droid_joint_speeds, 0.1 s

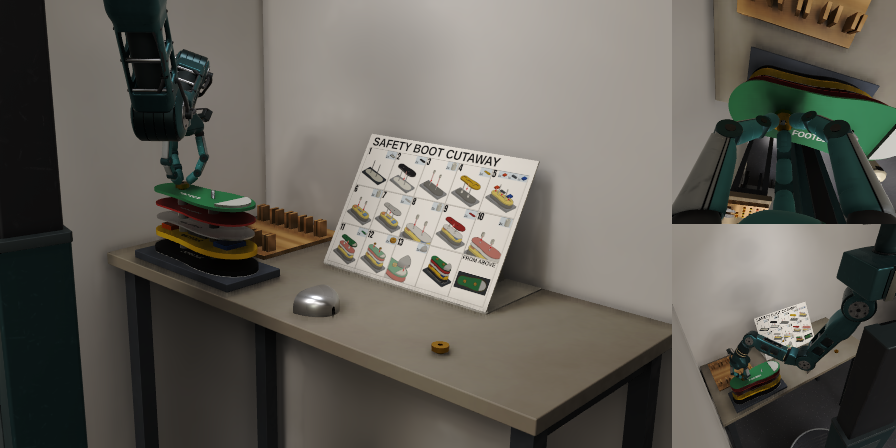R joints -54 21 87 22 -75 147, 326 402 247, -1 -1 -100, -5 -100 1, 14, tips 0 -16 152, 14 8 152, -12 7 151. Torso joints 839. Base. Camera -418 -1321 662, 53 80 -27, 84 -55 0

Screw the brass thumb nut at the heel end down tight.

[0.22, 0.10, -0.01, 0.96, -0.43, -1.45, 0.89, 0.000, 0.000, 0.000, 0.000, 0.000, 0.000, 0.000, 0.000, 0.000, 0.000, 0.000, 0.000, 0.00]
